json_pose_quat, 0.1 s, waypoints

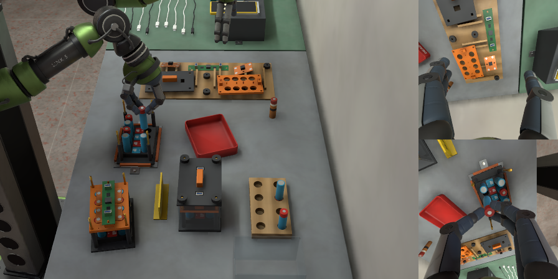R 352 -41 148, -8 1 -100, -99 7 8, 8, tips 0 -14 145, 12 11 146, -12 11 147. L 502 335 173, 0 0 -100, 9 100 0, 126, tips 0 75 145, 12 -74 147, -12 -74 147. Base. Camera 705 -1015 1004, -14 71 -69, 98 19 0
{"right": {"position": [0.352, -0.041, 0.148], "rotation": [0.026, 0.680, -0.732, -0.033], "gripper": 0.008, "thumb": [0.000, -0.014, 0.145], "index": [0.012, 0.011, 0.146], "middle": [-0.012, 0.011, 0.147]}, "left": {"position": [0.502, 0.335, 0.173], "rotation": [0.000, 0.043, 0.999, -0.001], "gripper": 0.126, "thumb": [0.000, 0.075, 0.145], "index": [0.012, -0.074, 0.147], "middle": [-0.012, -0.074, 0.147]}, "base": [0.000, 0.000, 0.000]}

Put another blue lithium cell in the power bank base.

{"right": {"position": [0.350, -0.040, 0.107], "rotation": [0.029, 0.675, -0.737, -0.031], "gripper": 0.000, "thumb": [0.000, -0.002, 0.140], "index": [0.012, 0.002, 0.142], "middle": [-0.012, 0.000, 0.142]}, "left": {"rotation": [0.002, 0.041, 0.999, -0.002]}, "base": [-0.001, 0.000, 0.000]}
